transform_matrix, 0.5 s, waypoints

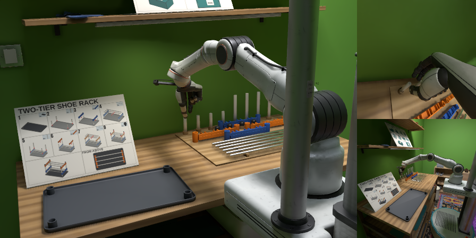R 951 -63 123, 17 -13 -98, 77 -60 21, 28, tips 22 42 177, 33 91 178, 9 91 178, -14 57 94, -30 55 85. Base. Camera -597 639 602, 88 -37 -29, -40 -91 -4
matrix: 0.612 0.773 0.165 0.951 0.791 -0.598 -0.131 -0.063 -0.002 0.211 -0.978 0.123; gripper: 0.028; thumb: 0.022 0.042 0.177; index: 0.033 0.091 0.178; middle: 0.009 0.091 0.178; ring: -0.014 0.057 0.094; little: -0.030 0.055 0.085
base: 0.000 0.000 0.000

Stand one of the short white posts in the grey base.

matrix: 0.611 0.771 0.178 0.958 0.792 -0.596 -0.134 -0.057 0.003 0.223 -0.975 0.093; thumb: 0.022 0.043 0.177; index: 0.034 0.090 0.178; middle: 0.009 0.090 0.178
